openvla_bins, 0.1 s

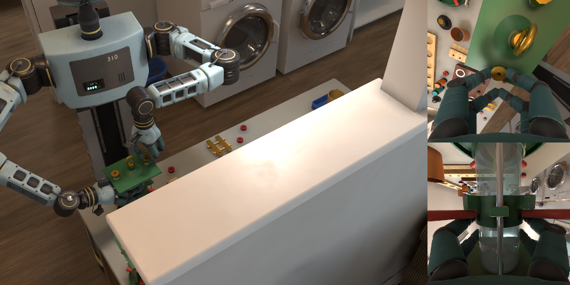R -258 134 1544, 79 -21 57, -57 -58 58, 67, tips 18 -41 130, 19 43 131, -19 39 131, -19 -37 131. L -202 38 1519, 2 70 71, -87 -35 36, 17, tips 19 16 129, 19 -17 130, -19 -5 126, -19 5 125. Base. Camera 1343, -2 -70 -71

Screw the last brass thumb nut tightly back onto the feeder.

128 128 128 128 128 128 120 128 128 128 128 128 128 128 128 128 128 128 128 129 128 127 128 138 138 6 128 128 128 128 128 128 128 128 128 128 128 128 128 128 128
